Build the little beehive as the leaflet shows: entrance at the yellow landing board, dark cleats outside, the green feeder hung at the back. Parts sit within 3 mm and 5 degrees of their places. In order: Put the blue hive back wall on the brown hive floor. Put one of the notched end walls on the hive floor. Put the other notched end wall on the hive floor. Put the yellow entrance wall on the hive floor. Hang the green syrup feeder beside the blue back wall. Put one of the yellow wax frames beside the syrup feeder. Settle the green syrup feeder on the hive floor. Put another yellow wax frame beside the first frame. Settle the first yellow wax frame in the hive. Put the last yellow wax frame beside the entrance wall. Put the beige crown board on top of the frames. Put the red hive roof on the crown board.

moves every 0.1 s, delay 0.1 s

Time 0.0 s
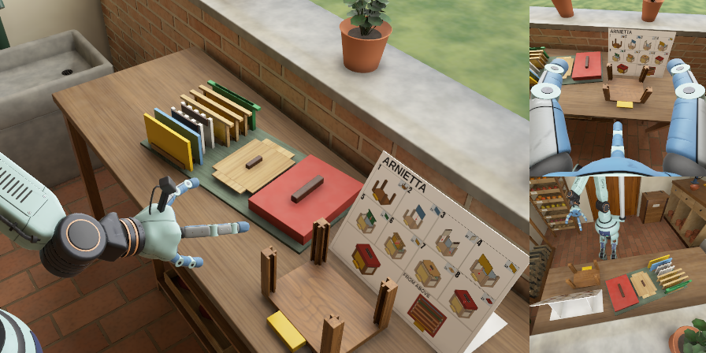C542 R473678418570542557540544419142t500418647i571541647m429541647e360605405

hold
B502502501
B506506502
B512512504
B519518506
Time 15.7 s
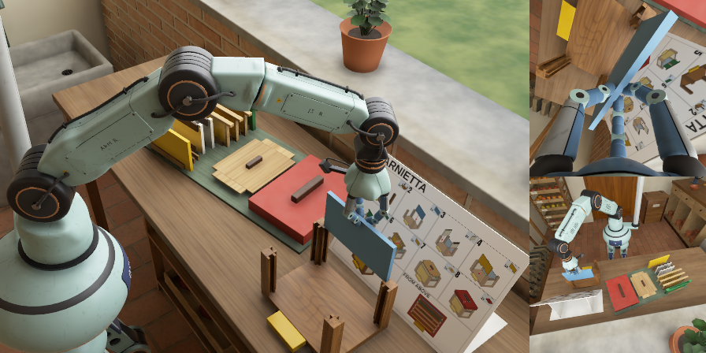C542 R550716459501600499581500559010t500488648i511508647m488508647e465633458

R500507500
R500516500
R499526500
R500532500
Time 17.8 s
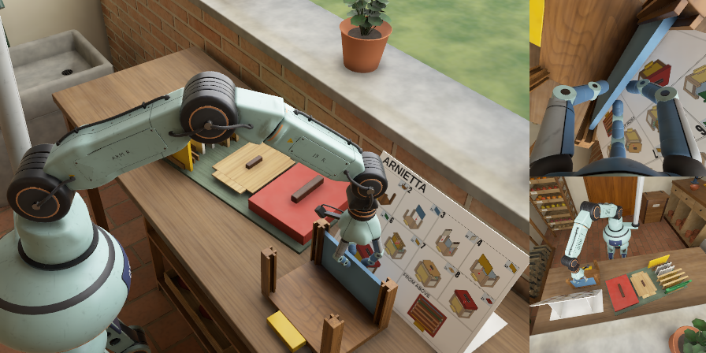C542 R550749459501600499581500559034t500476645i522514646m478513646e473645458

Rt500506502i499498501
Rt500504500
Rm501499500
hold
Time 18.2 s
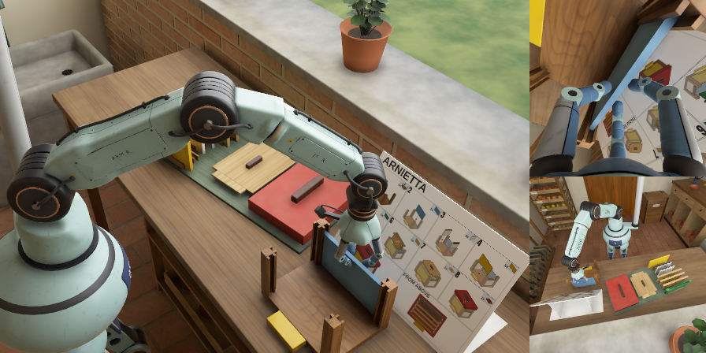C542 R550749459501600499581500559029t500482647i522512647m479512647e473645458

Rt500501500
hold
R500499500t500493500
R500494500
R500486501
R498475503
R494467508
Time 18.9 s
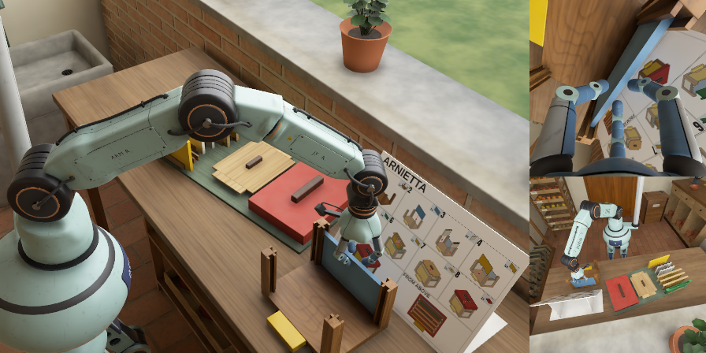C542 R550745459501600499581499559033t500476647i522512647m479512647e471642459

R485469519500500496500
R475474531500500491500
R468484538502499486500
R466493541503499483500
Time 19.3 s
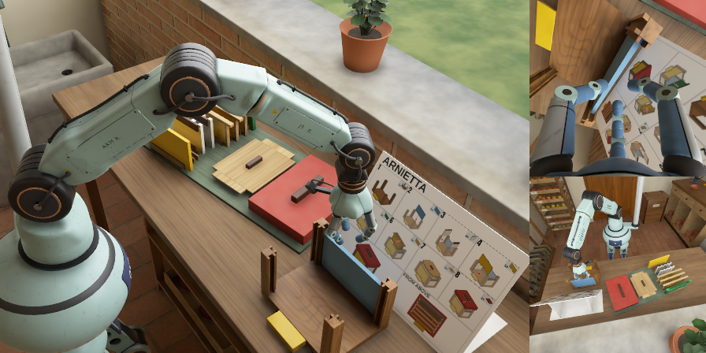C542 R542733469511599499580492559034t500475647i522512647m479512647e459625464

R465498541505498482500
R466498540506498483500
R467498539507498484500
R468498539508497484500
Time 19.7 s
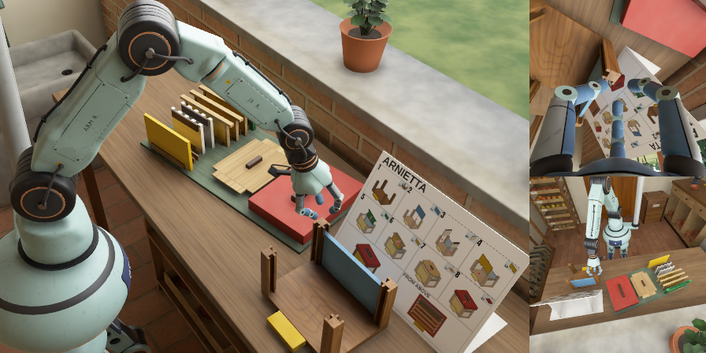C542 R528732487537593507573467559034t500475647i522512647m479512647e443612470

R468499538509497484500
R468499538511497485500
R469498540512497485500
R469498541513496486500
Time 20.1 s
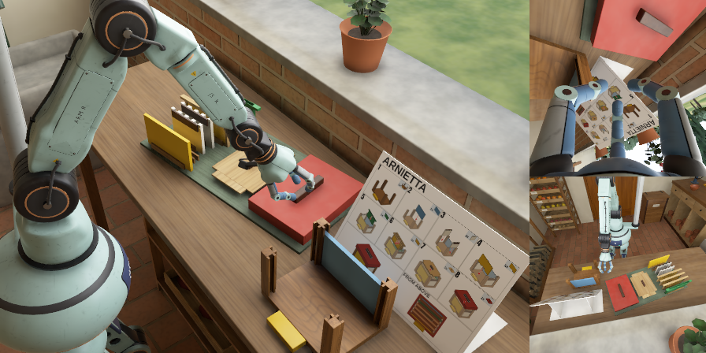C542 R515731504556580521560442556034t500475647i522512647m479512647e435608474

R471498540513495487500
R471498541514494489500
R471499543513494493500
R470500543511494498500
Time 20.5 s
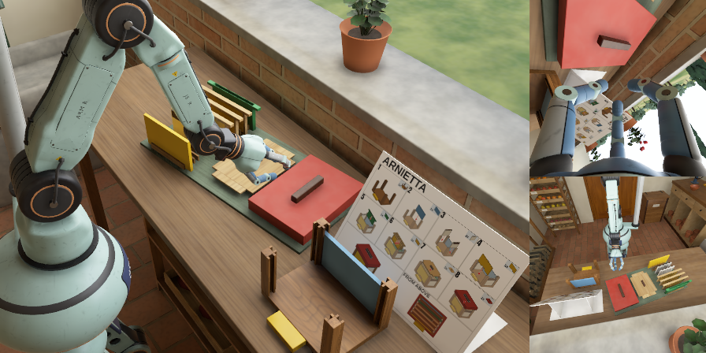C542 R503729522567563539545423546034t500475647i522512647m479512647e434610482

R468501542507494505500
R467501541502493512500
R468501539497494516500
R470502536495495517500
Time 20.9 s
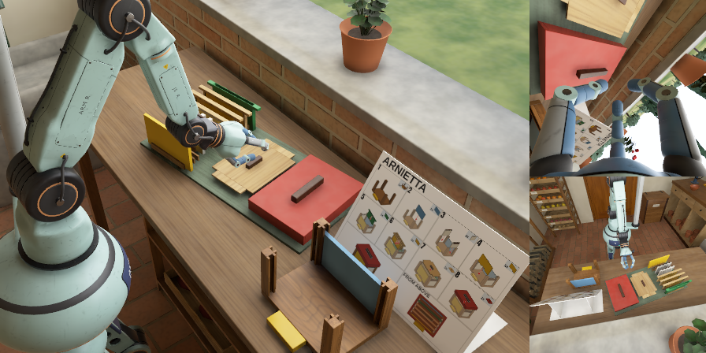C542 R489730541557566549548425545034t500475647i522512647m479512647e428608487

R471502537493495518500
R472502538491495518500
R472501540491495517500
R471501541490496516500
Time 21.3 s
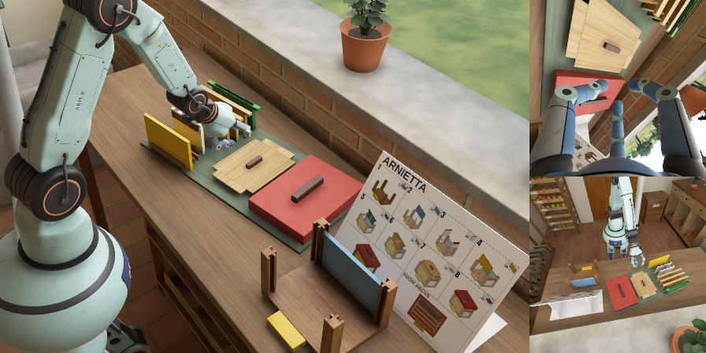C542 R476731556535583544562445556034t500475647i522512647m479512647e424608491

R470501541488496515500
R468502543487496514500
R470502542486497513500
R470502543485498512500
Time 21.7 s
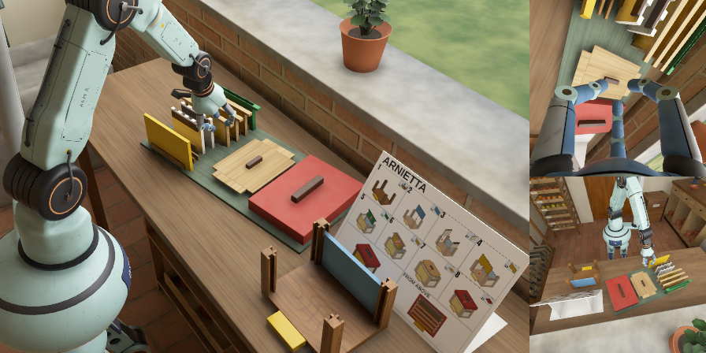C542 R462732574514595529568469567034t500475647i522512647m479512647e423614503

R470504543485498509500
R469507542485499507500
R470512540487499504500
R472517536490499502500
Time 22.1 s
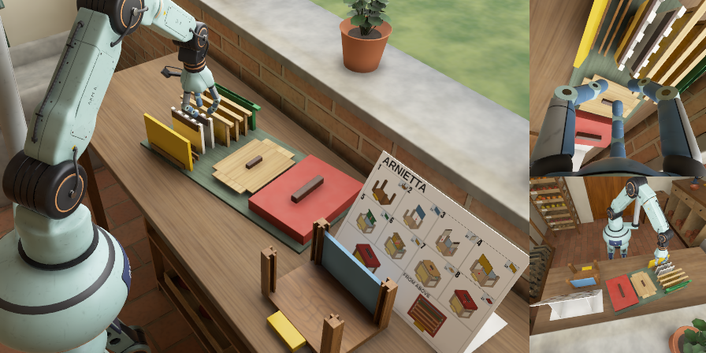C542 R449734591502600507569494572034t500475647i522512647m479512647e421628521

R481520525495500501500
R490521513
R497515504
R500508501
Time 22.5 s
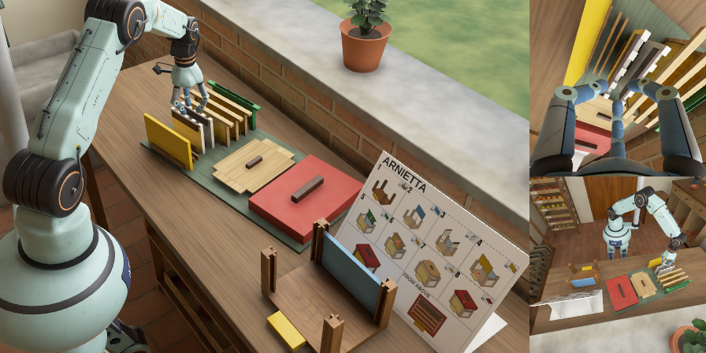C542 R442743600500600499569500572034t500475647i522512647m479512647e419638529

hold
hold
hold
hold
R500500500
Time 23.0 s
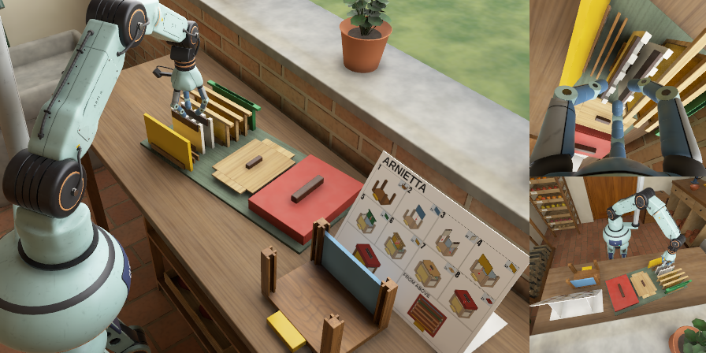C542 R442744601500600500569500572034t500475647i522512647m479512647e419638529

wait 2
R500505500
R500510500
R500513500
R500512500
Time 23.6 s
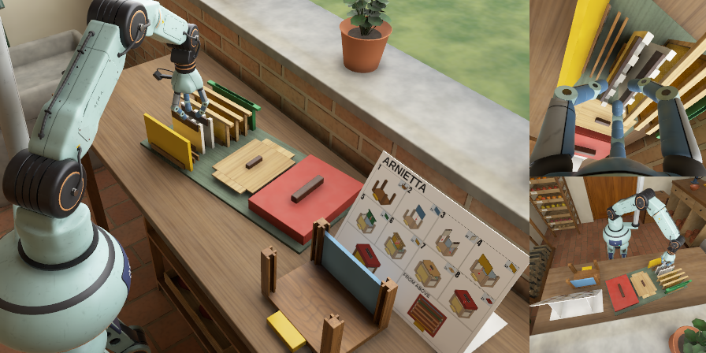C542 R442747601500600500569500572034t500475647i522512647m479512647e420640530

R500509500
R500506500
R500504500
R500503500
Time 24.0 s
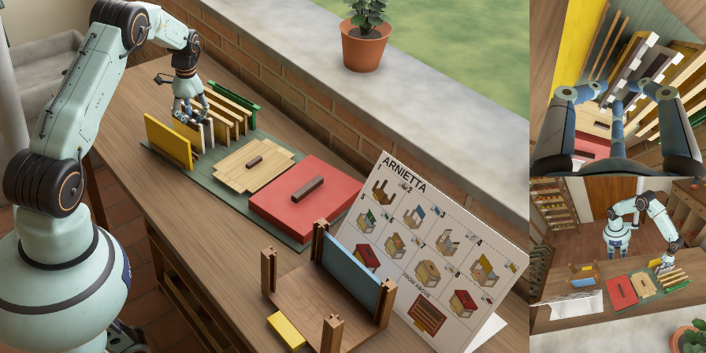C542 R442750601500600500569500572034t500475647i522512647m479512647e420641531

hold
hold
hold
Rt500511500i493496500m506497500
hold
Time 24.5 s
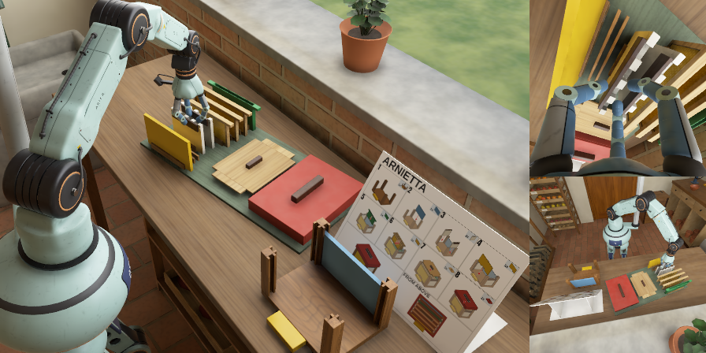C542 R442751601500600500569500572031t500477647i521512647m479512647e420641531

Rm506497500
Rt500508499i495497499m505497499
Rt500511498i494494498m507494498
Rt500514496i492492497m508492497
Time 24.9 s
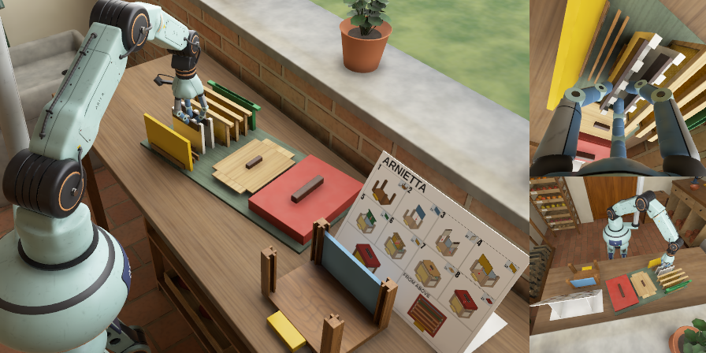C542 R442751601500600500569500572021t500484648i516511648m484511648e420641531

Rt500516494i492489495m508490496
Rt500517491i491487493m508487494
Rt500518489i492485493m507485493
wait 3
R500493500
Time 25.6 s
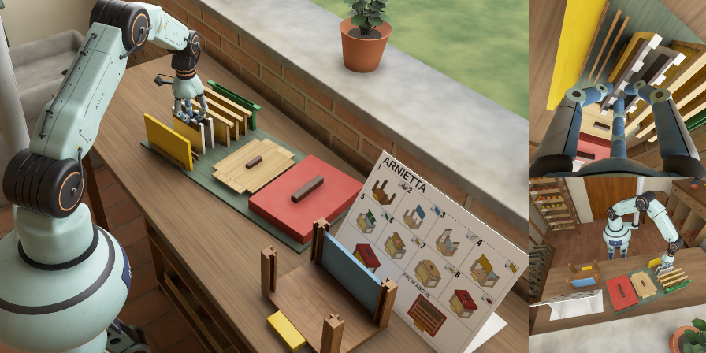C542 R442751601500600500569500572018t500484648i514510647m486510647e420641531

R500485500
R500475500
R500466500
R500457500
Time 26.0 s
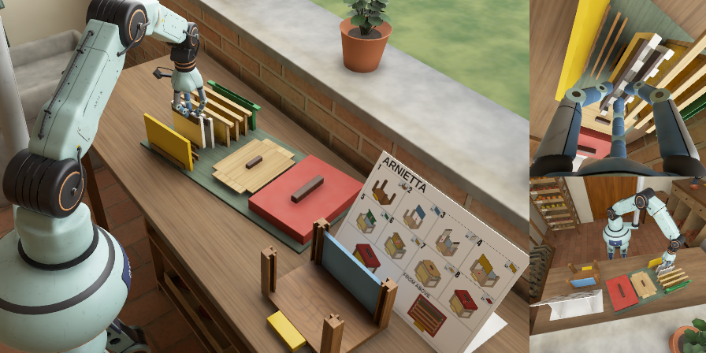C542 R442741601500600500569499572018t500484648i515510647m486510647e419636528

R500450500
R502446497
R506450492
R515461478500498500500
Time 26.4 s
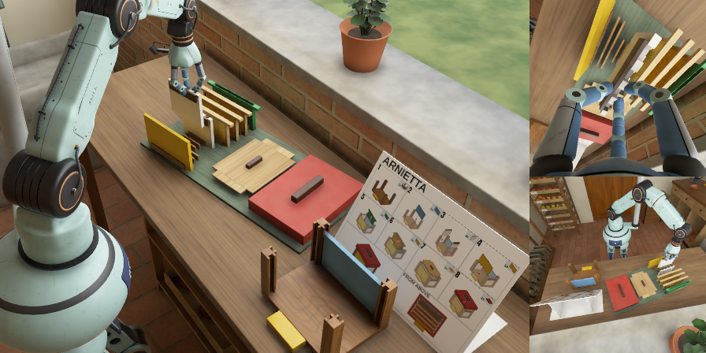C542 R443719599501600501569499572018t500484648i515510647m486510647e417627521

R523476464500496500500
R528485456499494501500
R529491455499491501500
R530495455499489500500
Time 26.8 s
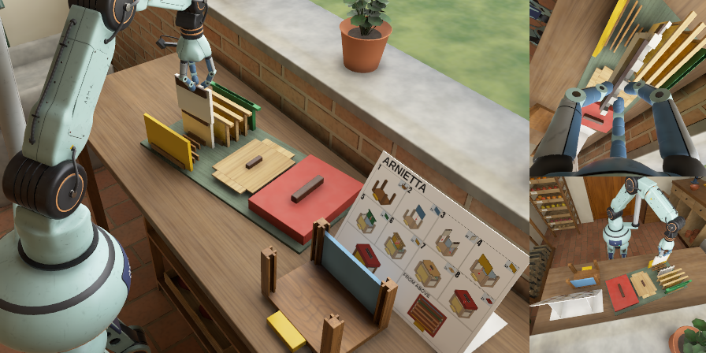C542 R454711581500600501562500579018t500484648i515510647m486510647e420617508

R529497455499488500500
R529499455499488500500
R530499454500488500500
R530499454500488500500
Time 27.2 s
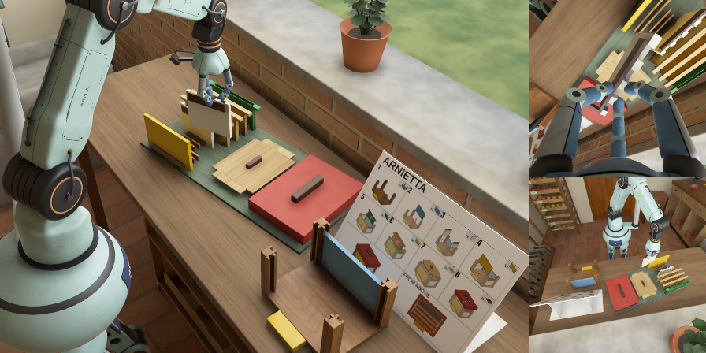C542 R467710561500600501547500588018t500484648i515510647m486510647e423610496

R529499454499488499500
R529500454499488499500
R529500455499488500500
R530500455499488500500
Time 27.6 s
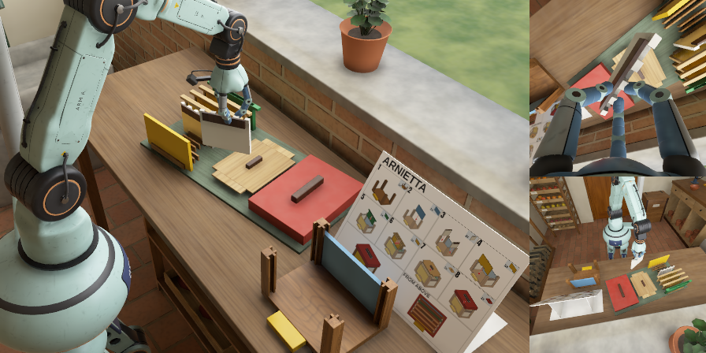C542 R480710541500600500530500596018t500484648i515510647m486510647e426607487

R530500455499488500500
R530499454500487500500
R529499454500487500500
R529500454499488499500
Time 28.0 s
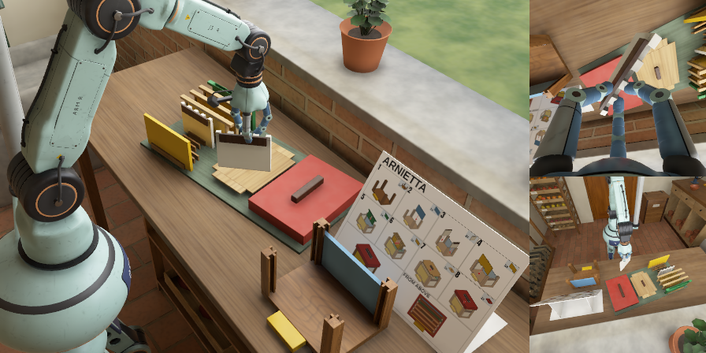C542 R492710521500600501511499599018t500484648i515510647m486510647e429606479

R530500454499488499500
R530500454499488500500
R529500455499488500500
R530500454500488500500
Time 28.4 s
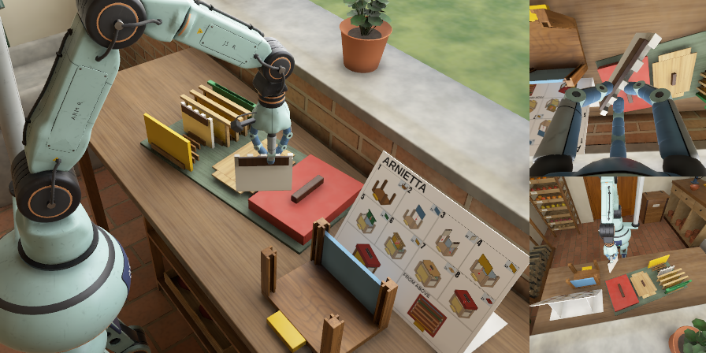C542 R505710501500600500493500600018t500484648i515510647m486510647e434607473

R530500455500488499500
R529500455499488499500
R529500455499488499500
R530500454499487500500
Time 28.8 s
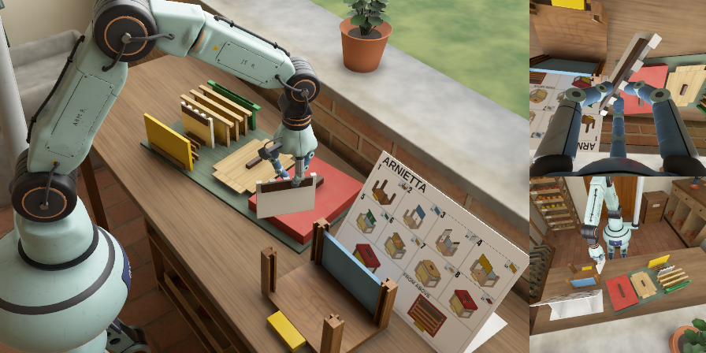C542 R518710481500600500475500597018t500484648i515510647m486510647e441610466

R530500455499487500500
R530500454500488499500
R530500454500488499500
R529500455499488499500
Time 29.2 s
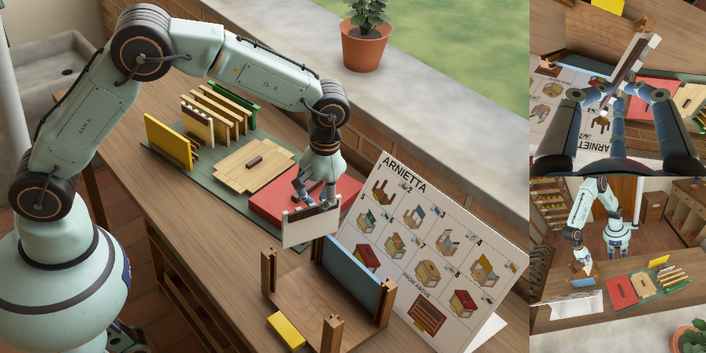C542 R530710461500600500457500590018t500484648i515510647m486510647e450616459

R530500454499488499500
R530500454499490500500
R530501454500492500500
R528501457500495499500
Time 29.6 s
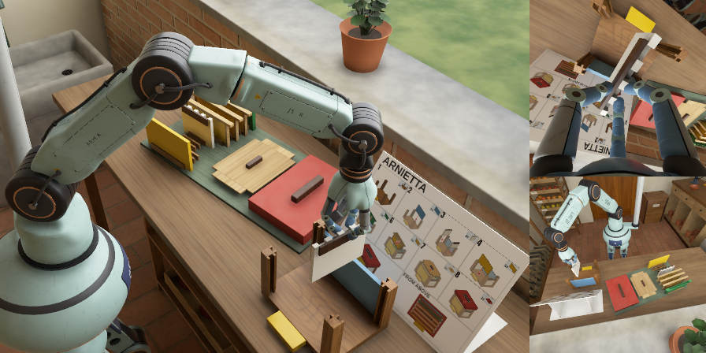C542 R543710441500600500444500583018t500484648i515510647m486510647e460626450

R526502460
R520503468
R513504479
R507503489
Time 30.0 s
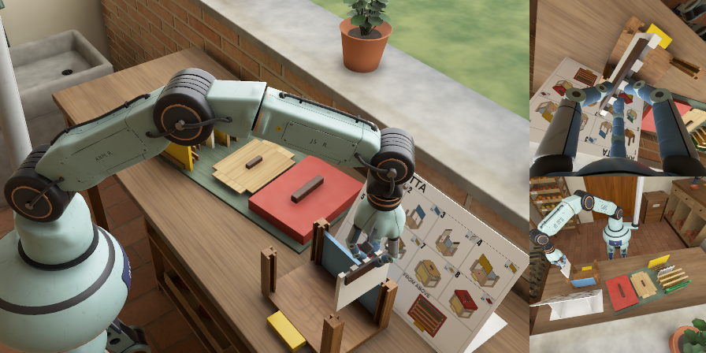C542 R552711427500600500442500582018t500484648i515510647m486510647e467637443

R503503496
hold
hold
hold
hold
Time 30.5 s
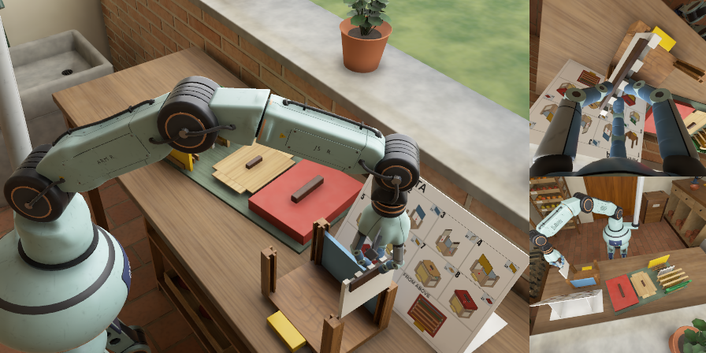C542 R553712426501600499442501582018t500484648i515510647m486510647e468638442

hold
R500501500
R500503501499499501500
R500505501
R500505501
R500504501
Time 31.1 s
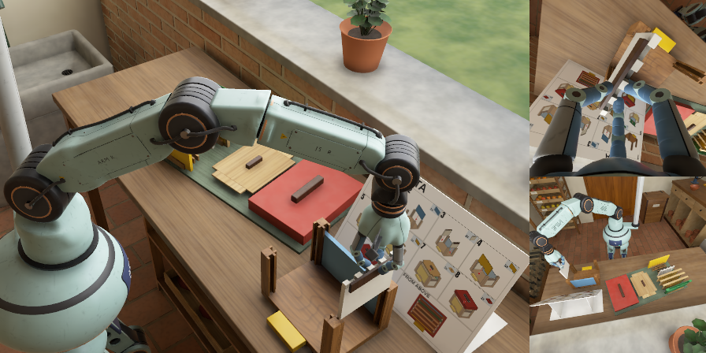C542 R553714426500600498442501581018t500484648i515510647m486510647e468639443

R500504500
R500504500
R500503500
hold
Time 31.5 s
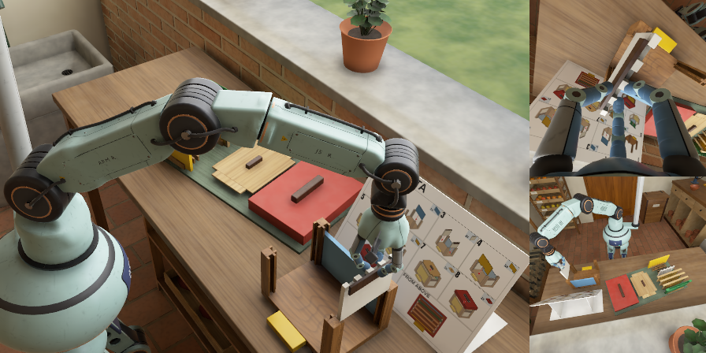C542 R553716426500600498442501581018t500484648i515510647m486510647e469639443

hold
R500507500
R500515500
R500525500
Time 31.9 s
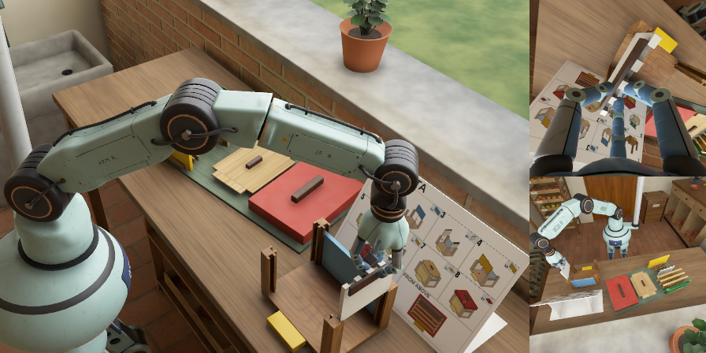C542 R553718426500600498442501581018t500484648i515510647m486510647e469640443

R500532500
R500535500
R499535500
R499536500
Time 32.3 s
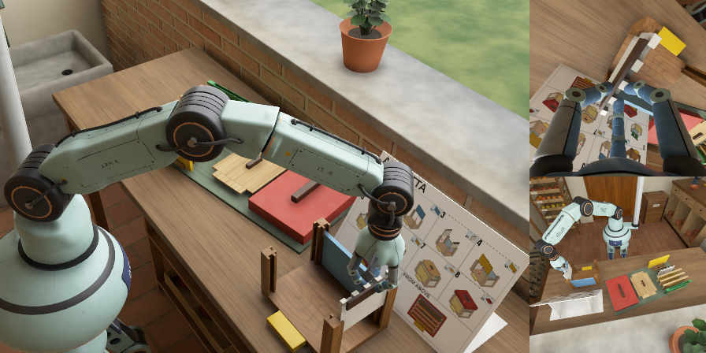C542 R553732426500600499442501581018t500484648i515510647m486510647e472645442

R500535500
R500529500
R500521500
R499514500
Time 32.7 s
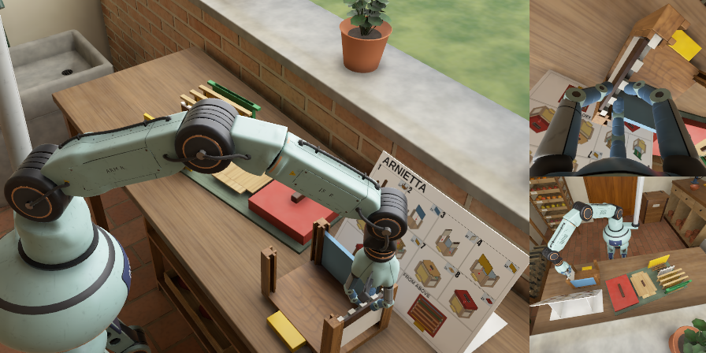C542 R553746426500600499442501581018t500484648i514510647m486510647e474650442

R499508500
hold
hold
R500500500
